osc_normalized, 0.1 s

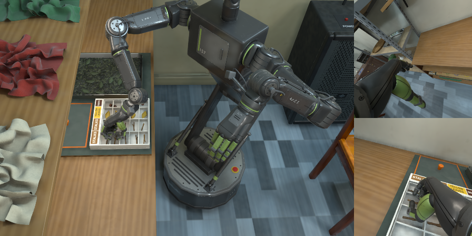R 573 -79 33, 30 34 -89, 72 -70 -2, 7, tips 17 31 106, 18 62 108, 6 44 73, -10 42 62, -21 39 58. L 463 376 384, 0 0 -100, -100 0 0, 96, tips 15 12 123, 21 -106 124, 4 -106 125, -13 -107 122, -28 -104 102. Base. Camera 1019 697 1231, -47 -44 -77, -72 69 5

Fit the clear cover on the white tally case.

[0.001, -0.001, 0.009, 0.000, 0.000, 0.000, 0.86, 0.000, 0.000, 0.000, 0.000, 0.000, 0.000, 0.000, 0.000, 0.000, 0.000, 0.000, 0.000, 0.002, -0.001, 0.007, 0.000, 0.000, 0.000, 0.000, 0.000, 0.000, -1.00, 0.000, 0.000, 0.000, 0.000, 0.000, 0.000, 0.000, 0.000, 0.000, 0.000, 0.000, 0.000, 0.000, 0.000, 0.000, 0.000, 0.000, 0.000]
